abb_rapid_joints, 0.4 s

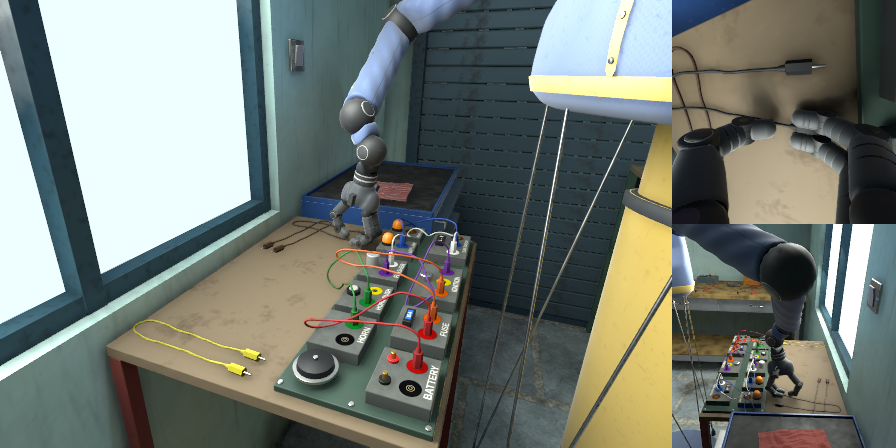R joints 55 69 -104 120 -51 -46 -5, 450 -445 9, 16 -15 -98, -70 68 -22, 17, tips 0 -21 159, 15 18 159, -15 19 159. Torso joints 928. Base. Camera 600 581 453, -10 -93 -36, -99 10 1
MoveAbsJ [54.9,68.5,-104.1,120.0,-50.8,-45.8,-5.1], vmax, fine, tool0;
g_MoveTo 16.9;
Set_thumb [0.0,-21.0,158.8];
Set_index [15.2,18.1,159.1];
Set_middle [-15.2,18.6,159.5];
Set_torso [928.2];
Set_base [0.0,0.0,0.0];

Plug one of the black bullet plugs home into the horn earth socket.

MoveAbsJ [54.9,66.4,-103.7,119.9,-53.0,-46.7,-2.1], vmax, fine, tool0;
g_MoveTo 20.4;
Set_thumb [0.0,-21.2,159.4];
Set_index [15.2,21.6,161.6];
Set_middle [-15.2,21.2,161.0];
